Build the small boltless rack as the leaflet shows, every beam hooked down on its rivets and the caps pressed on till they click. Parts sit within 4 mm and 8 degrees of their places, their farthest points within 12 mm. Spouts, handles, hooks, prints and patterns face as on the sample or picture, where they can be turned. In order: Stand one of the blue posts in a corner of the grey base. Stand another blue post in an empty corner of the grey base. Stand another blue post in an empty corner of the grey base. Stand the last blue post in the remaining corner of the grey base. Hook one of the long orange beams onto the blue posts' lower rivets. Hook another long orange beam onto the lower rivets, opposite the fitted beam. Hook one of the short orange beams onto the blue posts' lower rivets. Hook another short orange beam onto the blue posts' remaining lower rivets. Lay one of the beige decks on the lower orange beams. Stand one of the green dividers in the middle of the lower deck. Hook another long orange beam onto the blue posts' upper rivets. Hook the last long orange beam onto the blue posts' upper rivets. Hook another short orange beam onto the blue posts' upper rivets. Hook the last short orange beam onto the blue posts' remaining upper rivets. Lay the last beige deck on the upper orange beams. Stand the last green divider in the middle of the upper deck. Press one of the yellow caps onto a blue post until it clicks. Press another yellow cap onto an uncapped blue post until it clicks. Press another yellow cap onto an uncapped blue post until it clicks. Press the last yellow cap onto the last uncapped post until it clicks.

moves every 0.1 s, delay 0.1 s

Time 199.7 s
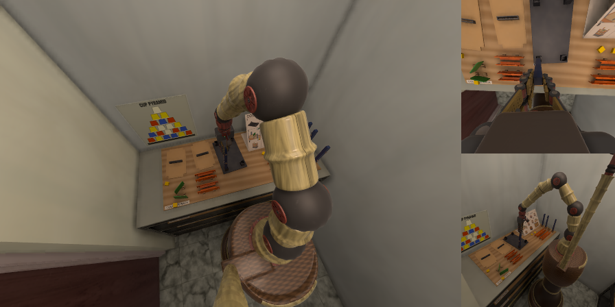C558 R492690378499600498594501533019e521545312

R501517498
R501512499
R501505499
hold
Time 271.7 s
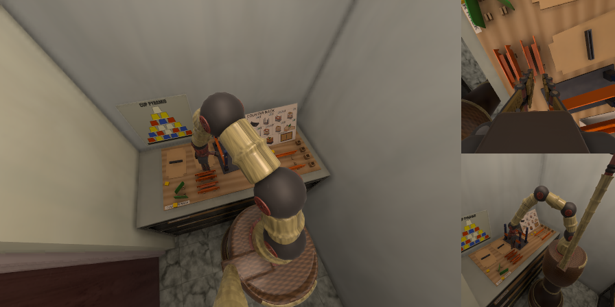C558 R461729365501600499493501600020e495570322

R493527483500484501500
R496529486500488501500
R498524492500493501500
R500516496
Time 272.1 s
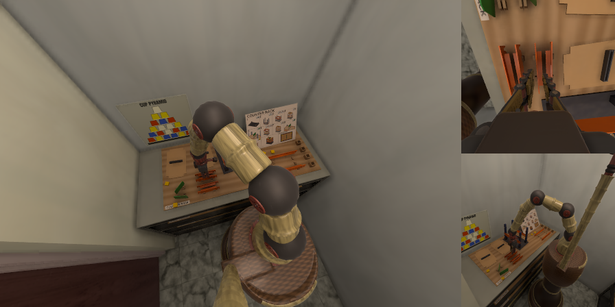C558 R458739360501600499476501597020e490575323

R501506498
hold
hold
R501498499500499500500
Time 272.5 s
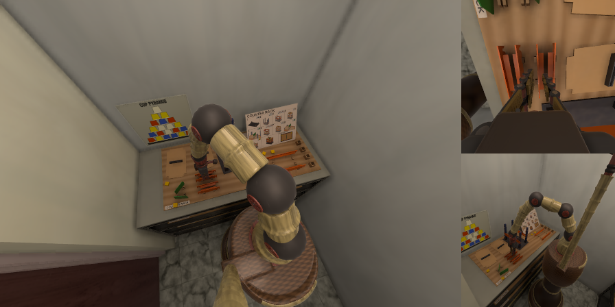C558 R458743359500600499475501597020e489579324

hold
hold
R501502500
R501505500
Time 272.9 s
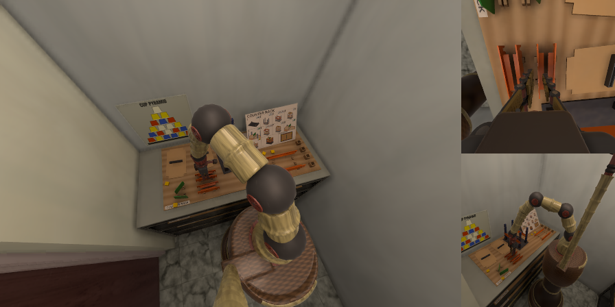C558 R458743359500600499474501597020e489579324

R501510499
R501512500501500500480
R502511499
R501507499
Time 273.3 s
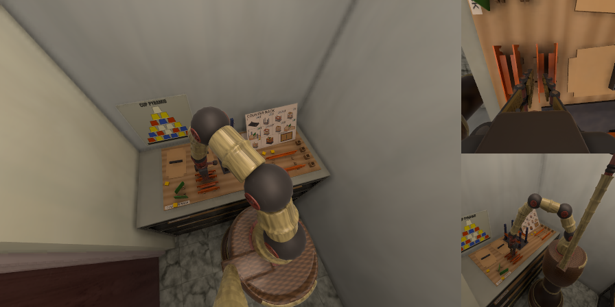C558 R458748359501600500474500597020e487583326

hold
R501500499
hold
hold
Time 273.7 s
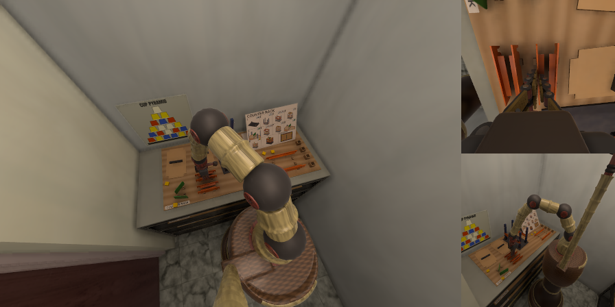C558 R458749359501600500474500597003e486584326

hold
hold
hold
R501493500
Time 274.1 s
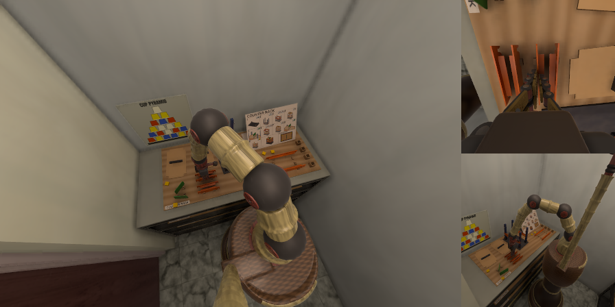C558 R458749359501600500474500597002e486584327

R502485500
R503474499
R507465498
R516459497500500499500
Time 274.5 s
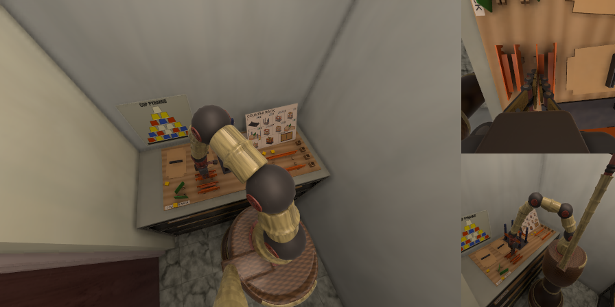C558 R459742359500600500474500597002e488580324

R527456496500500497500
R535458497500500496500
R541462499500500496500
R544466502500500496500
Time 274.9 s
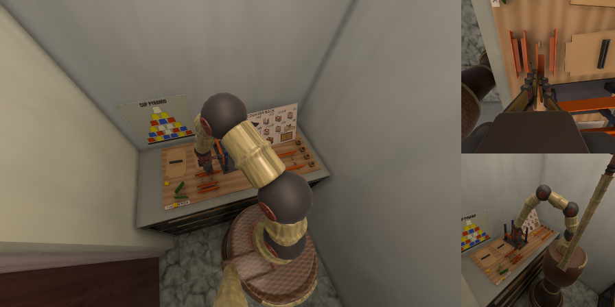C558 R469725358503600501474500597002e497565319

R547468505500500496500
R548471508500500495500
R548474511501500495500
R548478516501500495500
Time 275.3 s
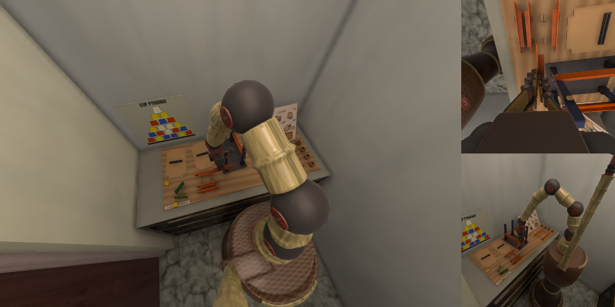C558 R488713361508600501474501597002e510555314

R548482519501500495500
R544493521501501495500
R536505520501501495500
R522519517
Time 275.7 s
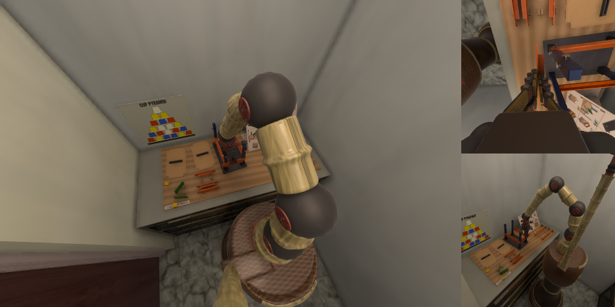C558 R505708369513599502475501597002e519551314

R510525513
R503522510
R501513508
R501505505
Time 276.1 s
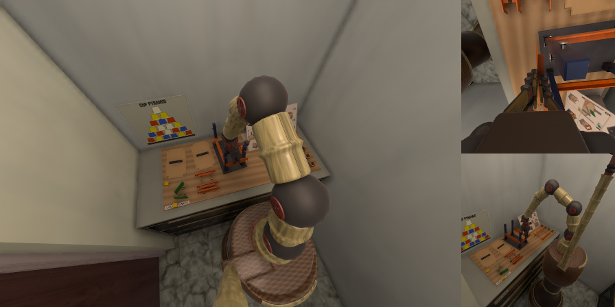C558 R509717374516599502475502597002e519558322

hold
hold
hold
hold
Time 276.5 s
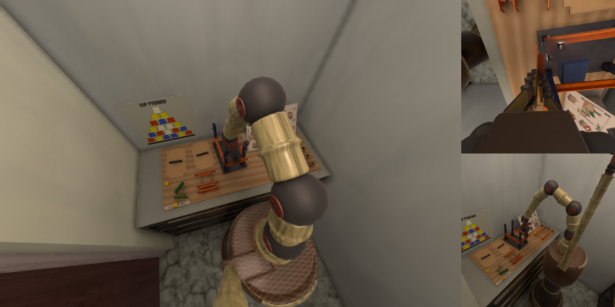C558 R509718375515599503475501597002e518559324

hold
hold
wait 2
R501498501501499500500
R500499503
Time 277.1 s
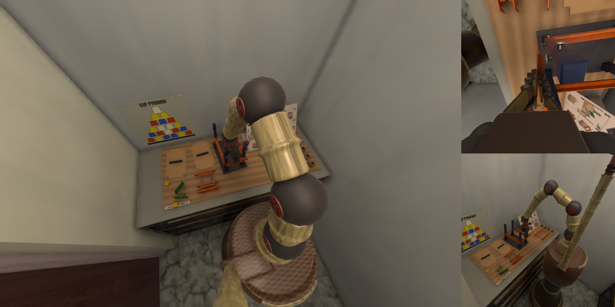C558 R509719375516599503475501597002e518559323

R499499504
R499498505
R499498504
R498499502
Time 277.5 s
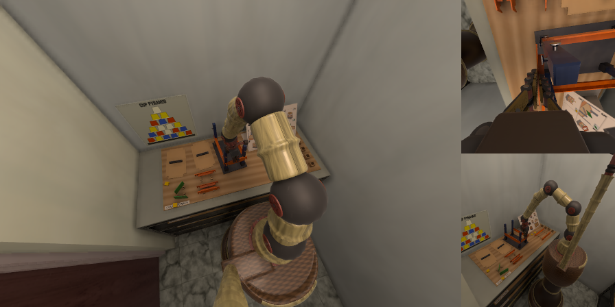C558 R509718378516599504474501597002e518560324

R498499503501497500500
R498499506500494500500
R500501506499494503500
R502504504498496506500
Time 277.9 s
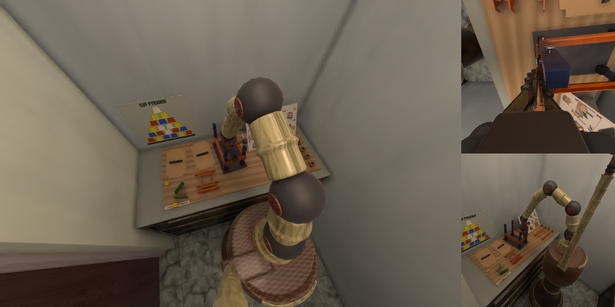C558 R507719379516599504470500595002e517561325

R504505502497498510500
R504505501496499512500
R503506501498500509500
R502509500
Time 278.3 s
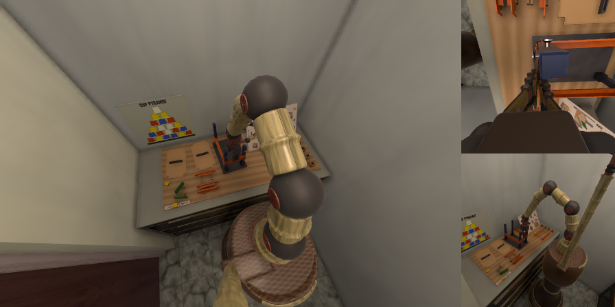C558 R508721381503600500466501594002e522561329

R501513500500500500500
R501516500
R502513500
hold
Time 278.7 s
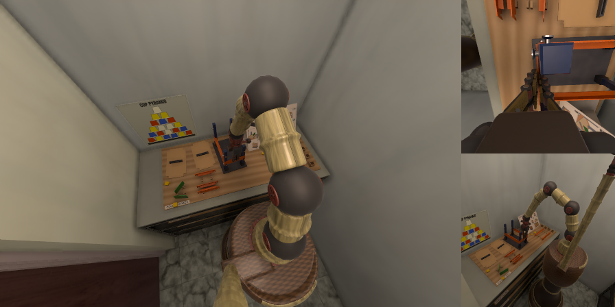C558 R507724382500600500466500594002e522564333

hold
R502514499
R503522500
R505521500
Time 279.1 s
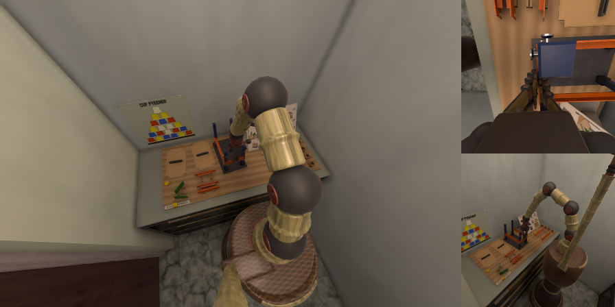C558 R507726383500600500466500594002e522566335

R507513501
R510512502
R512512503
hold
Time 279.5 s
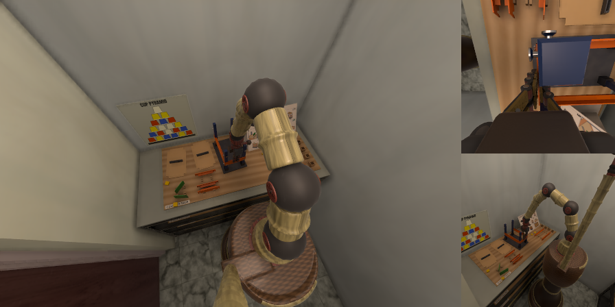C558 R509728384500600500467500594002e523567337

R511512502
hold
R510512502
hold
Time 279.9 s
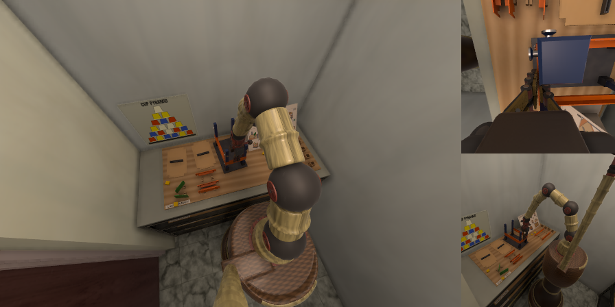C558 R510727384498600499467500594002e526567337

hold
R507509501
R505506501
R503503500
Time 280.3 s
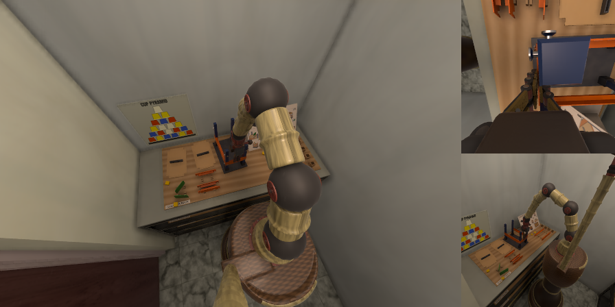C558 R510727384498600499466500594002e526567337

R502500499501500498514
R502499499
hold
hold
